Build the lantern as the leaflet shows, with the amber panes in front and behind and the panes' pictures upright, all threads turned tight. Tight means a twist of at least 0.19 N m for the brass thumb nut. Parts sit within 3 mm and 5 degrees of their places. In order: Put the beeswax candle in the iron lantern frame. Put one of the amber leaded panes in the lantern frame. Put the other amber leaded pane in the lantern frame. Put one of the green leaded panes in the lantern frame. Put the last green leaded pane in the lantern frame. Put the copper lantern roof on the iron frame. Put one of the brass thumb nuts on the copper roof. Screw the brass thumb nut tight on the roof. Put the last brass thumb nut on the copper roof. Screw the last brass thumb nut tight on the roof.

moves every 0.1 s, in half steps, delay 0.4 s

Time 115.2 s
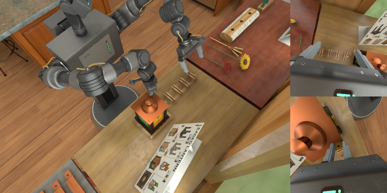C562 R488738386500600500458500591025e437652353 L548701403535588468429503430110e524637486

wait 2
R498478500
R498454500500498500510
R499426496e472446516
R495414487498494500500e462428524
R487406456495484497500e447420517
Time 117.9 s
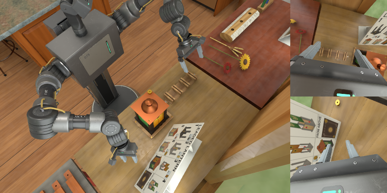C562 R463743289515593466402519508046e396655314 L548701403535588468429503430110e524637486

R486576392477468509500e480576479
R490568408480472508500
R497560423484476507500
R501548441487482505500
R504536456489486504500e505542497
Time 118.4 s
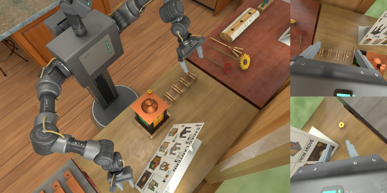C562 R457761261519588456403510477046e389676304 L548701403535588468429503430110e524637486

R501522476493492503500e498532498
R500508490
hold
hold
hold
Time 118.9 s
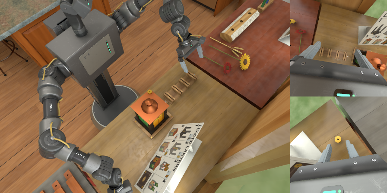C562 R456774245522583450408501460046e389688302 L548701403535588468429503430110e524637486

hold
hold
R510518492500498500500
R519534482498498500500
R520544476
R518540475
